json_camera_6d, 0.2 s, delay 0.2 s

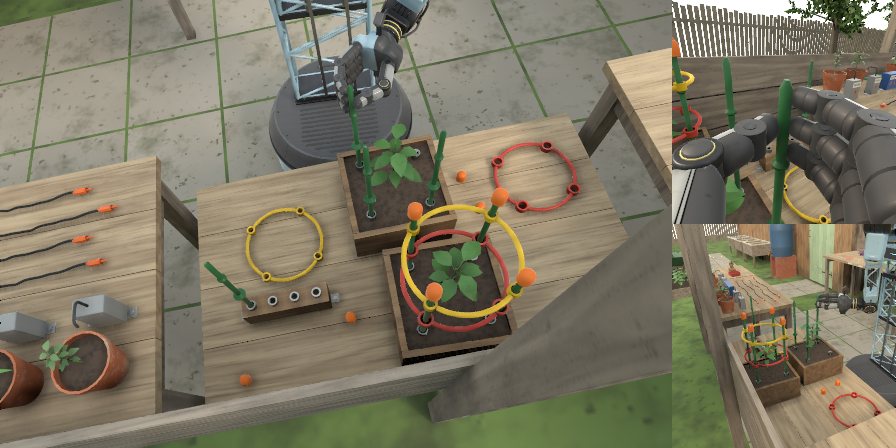R 37 -274 977, -43 84 -33, -90 -35 27, 6, tips 0 -16 176, 30 14 178, 0 14 178, -30 13 178. Base. Camera 1158, -11 -42 -90
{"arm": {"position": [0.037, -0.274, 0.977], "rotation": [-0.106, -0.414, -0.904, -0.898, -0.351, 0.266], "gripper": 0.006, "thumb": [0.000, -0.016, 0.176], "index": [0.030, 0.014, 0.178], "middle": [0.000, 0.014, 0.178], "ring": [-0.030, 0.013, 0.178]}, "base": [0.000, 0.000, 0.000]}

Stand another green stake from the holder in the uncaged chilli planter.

{"arm": {"position": [0.038, -0.273, 0.978], "rotation": [-0.106, -0.412, -0.905, -0.898, -0.351, 0.265], "gripper": 0.007, "thumb": [0.000, -0.017, 0.176], "index": [0.030, 0.015, 0.178], "middle": [0.000, 0.015, 0.178], "ring": [-0.030, 0.014, 0.178]}, "base": [0.000, 0.000, 0.000]}
